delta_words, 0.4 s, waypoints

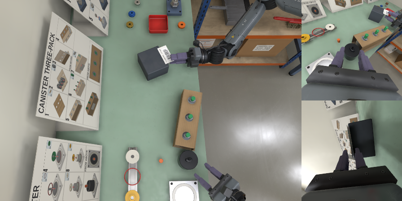R 124 877 503, -99 0 -12, 0 100 0, 23. L 210 818 4, -55 57 61, 74 0 67, 44. Base. Camera 954, 2 95 32, 100 -3 0

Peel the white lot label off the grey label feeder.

R right 0 tipaway 0 close 23 L right 0 B500500500
